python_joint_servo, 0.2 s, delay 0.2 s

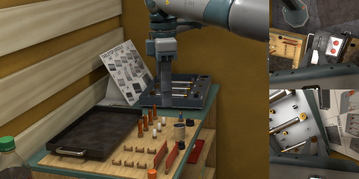R joints 69 82 -86 64 -85 73 -59, 458 -795 926, 0 0 -100, 64 -76 0, 26. L joints 113 56 -98 110 106 -97 54, 542 327 1199, 0 0 -100, 0 100 0, 28. Torso joints 797. Base. Camera 629 1234 1528, -1 -95 -31, -100 3 -6
right.servo_j([1.204, 1.427, -1.505, 1.113, -1.483, 1.276, -1.029])
right.gripper.move(0.026)
left.servo_j([1.974, 0.983, -1.706, 1.920, 1.844, -1.685, 0.937])
left.gripper.move(0.028)
torso.move(0.797)
base.move(0.000, 0.000, 0.000)

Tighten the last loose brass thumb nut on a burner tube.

right.servo_j([1.251, 1.426, -1.563, 1.112, -1.474, 1.271, 0.067])
right.gripper.move(0.000)
